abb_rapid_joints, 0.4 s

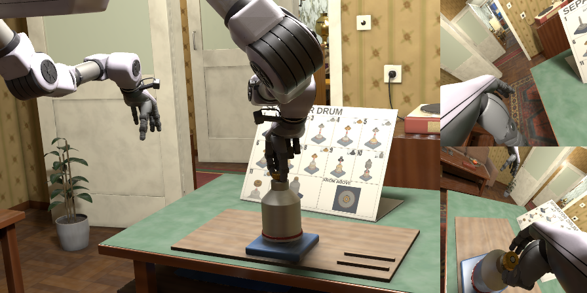R joints -34 42 117 39 -41 -9, 313 -383 191, -1 -2 -100, 91 41 -1, 40, tips 15 19 124, 23 74 125, 5 75 125, -11 40 66, -27 38 60. L joints 29 -14 63 163 56 -172, 635 25 223, 0 0 -100, -100 0 0, 96, tips 15 12 123, 26 -105 124, 5 -106 125, -16 -106 122, -40 -102 103. Torso joints 672. Base. Camera -1055 -567 575, 95 22 -22, 21 -98 -6
T_ROB_R: MoveAbsJ [-34.3,41.7,117.0,39.1,-41.1,-9.1], vmax, fine, tool0;
T_ROB_R: g_MoveTo 40.3;
T_ROB_R: Set_thumb [15.0,19.0,124.2];
T_ROB_R: Set_index [22.9,73.8,125.1];
T_ROB_R: Set_middle [5.0,74.8,125.4];
T_ROB_R: Set_ring [-11.3,40.3,66.0];
T_ROB_R: Set_little [-27.1,37.8,59.5];
T_ROB_L: MoveAbsJ [29.2,-13.7,63.1,163.5,56.1,-172.4], vmax, fine, tool0;
T_ROB_L: g_MoveTo 96.0;
T_ROB_L: Set_thumb [15.0,12.0,123.1];
T_ROB_L: Set_index [25.9,-105.4,124.4];
T_ROB_L: Set_middle [5.0,-106.2,125.3];
T_ROB_L: Set_ring [-16.1,-106.3,121.7];
T_ROB_L: Set_little [-39.7,-102.0,103.2];
Set_torso [672.2];
Set_base [0.0,0.0,0.0];

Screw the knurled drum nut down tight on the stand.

T_ROB_R: MoveAbsJ [-19.2,47.9,106.5,80.1,-67.3,-71.7], vmax, fine, tool0;
T_ROB_R: g_MoveTo 40.1;
T_ROB_R: Set_thumb [14.8,18.8,124.2];
T_ROB_R: Set_index [23.3,74.7,125.7];
T_ROB_R: Set_middle [5.0,75.5,125.4];
T_ROB_R: Set_ring [-11.5,40.2,65.2];
T_ROB_R: Set_little [-27.1,37.8,59.6];
T_ROB_L: MoveAbsJ [29.2,-13.6,63.1,163.5,56.2,-172.5], vmax, fine, tool0;
Set_base [-0.1,0.0,0.0];
